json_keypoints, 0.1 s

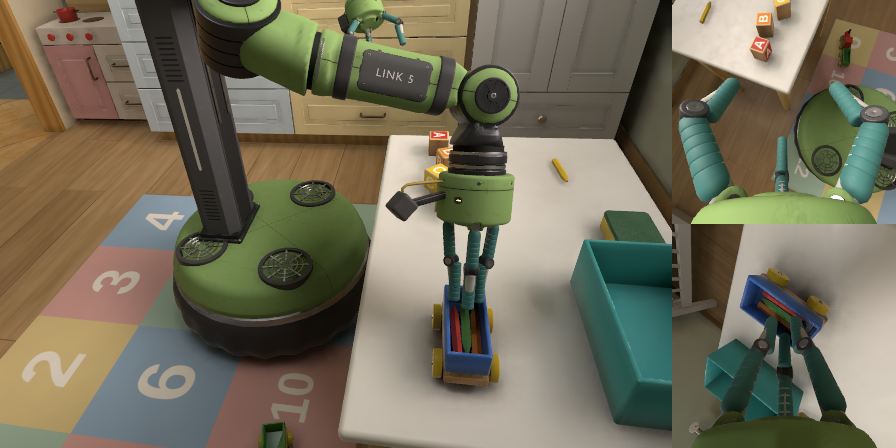R 471 -557 597, 0 -44 -90, -87 45 -22, 19. L 306 72 673, 34 -68 -64, -72 -63 28, 102. Camera 409 -967 1016, -17 77 -61, 98 17 -6
{"right": {"points": [470.9, -503.9, 704.9, 487.6, -565.6, 601.5, 454.1, -548.3, 593.0]}, "left": {"points": [265.2, 153.7, 750.3, 262.3, 33.2, 690.4, 350.6, 110.0, 655.8]}}

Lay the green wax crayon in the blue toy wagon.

{"right": {"points": [470.7, -504.3, 704.8, 492.2, -568.6, 602.6, 449.2, -546.3, 591.7]}, "left": {"points": [265.1, 153.6, 750.4, 262.1, 33.1, 690.5, 350.4, 109.9, 656.0]}}
